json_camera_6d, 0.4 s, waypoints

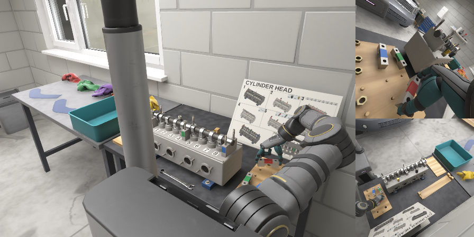R 343 163 961, 5 90 43, -98 -5 21, 49, tips 13 -2 104, 13 81 106, 6 37 54. Base. Camera 1433, -5 -90 -44
{"arm": {"position": [0.343, 0.163, 0.961], "rotation": [-0.214, 0.431, -0.877, -0.975, -0.047, 0.215], "gripper": 0.049, "thumb": [0.013, -0.002, 0.104], "index": [0.013, 0.081, 0.106], "middle": [0.006, 0.037, 0.054]}, "base": [0.000, 0.000, 0.000]}

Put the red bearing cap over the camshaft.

{"arm": {"position": [0.310, 0.106, 0.944], "rotation": [-0.491, 0.400, -0.774, -0.870, -0.176, 0.462], "gripper": 0.035, "thumb": [0.014, 0.017, 0.105], "index": [0.013, 0.065, 0.107], "middle": [0.006, 0.038, 0.052]}, "base": [0.000, 0.000, 0.000]}
